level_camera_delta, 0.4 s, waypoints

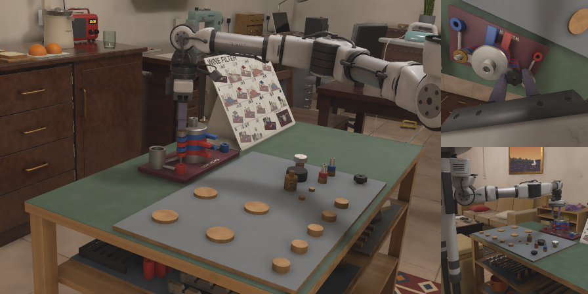R -80 368 1333, 0 100 0, 6 0 -100, 32. Base. Camera 497, 2 31 95, 100 -6 0

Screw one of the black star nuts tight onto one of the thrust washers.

R500500500500500500515 B500500500
